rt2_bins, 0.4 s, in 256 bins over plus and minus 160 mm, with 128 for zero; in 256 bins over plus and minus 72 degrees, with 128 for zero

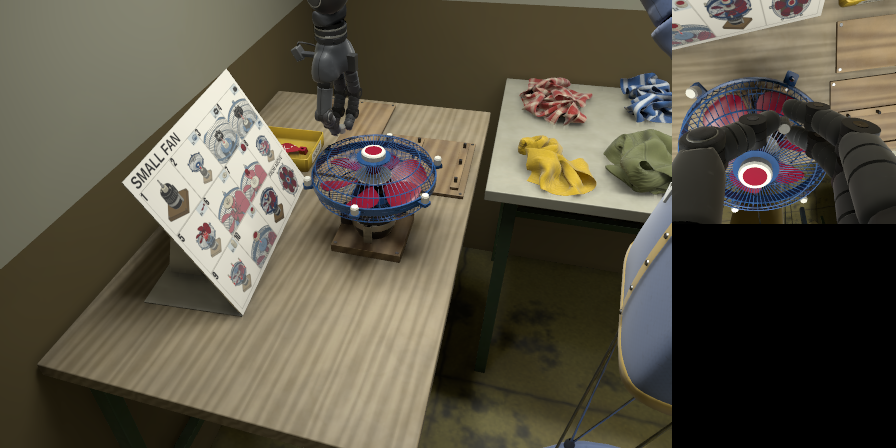R 753 -149 232, -1 -6 -100, -7 -100 6, 3, tips 0 -15 176, 15 8 176, -15 14 178. Base. Camera 316 779 782, 34 -70 -62, -91 -41 -4

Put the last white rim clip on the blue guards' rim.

0 144 116 108 128 128 128 255 128 127 128 128 128 128 128 130 129 128 128 128
